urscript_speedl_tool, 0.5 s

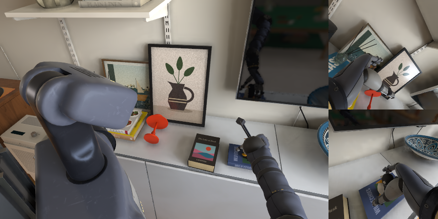R 323 716 635, -18 85 49, 92 -3 39, 96, tips 15 -8 124, 24 103 125, 6 102 125, -10 41 65, -22 40 58. L -276 504 802, 98 2 19, 19 -2 -98, 96, tips 15 12 123, 21 -106 124, 4 -106 125, -13 -107 122, -28 -104 102. Camera 799, -4 61 79, 100 7 0

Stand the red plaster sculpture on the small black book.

speedl(in_tool([0.000, 0.000, -0.104, 0.00, 0.00, 0.00]), a=5) # right
rq_move(0) # right
set_thumb([0.000, 0.000, 0.000]) # right
set_index([0.000, 0.000, 0.000]) # right
set_middle([0.000, 0.000, 0.000]) # right
set_ring([0.001, -0.003, 0.002]) # right
set_little([0.001, -0.001, 0.002]) # right
speedl(in_tool([0.000, 0.000, 0.000, 0.00, 0.00, 0.00]), a=5) # left
rq_move(0) # left
set_thumb([0.000, 0.000, 0.000]) # left
set_index([0.000, 0.000, 0.000]) # left
set_middle([0.000, 0.000, 0.000]) # left
set_ring([0.000, 0.000, 0.000]) # left
set_little([0.000, 0.000, 0.000]) # left
